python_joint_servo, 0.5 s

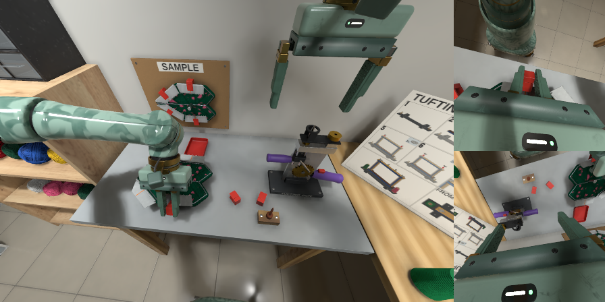R joints 141 29 -94 97 -100 124 -153, 462 -111 344, 0 0 -100, 0 100 0, 110. L joints 111 43 -110 118 147 -99 101, 354 171 79, -50 -2 -87, -3 100 -1, 21. Torso joints 204. Base. Head 5 47. Camera 208 8 476, 68 7 -73, 10 -100 0
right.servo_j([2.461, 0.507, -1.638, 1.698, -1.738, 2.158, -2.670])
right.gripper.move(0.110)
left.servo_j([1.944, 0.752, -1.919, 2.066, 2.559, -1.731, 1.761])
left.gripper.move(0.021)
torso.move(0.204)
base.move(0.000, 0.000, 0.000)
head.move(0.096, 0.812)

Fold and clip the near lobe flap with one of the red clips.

right.servo_j([2.461, 0.506, -1.638, 1.696, -1.738, 2.158, -2.671])
left.servo_j([1.919, 0.760, -1.919, 2.110, 2.415, -1.672, 1.789])
left.gripper.move(0.000)
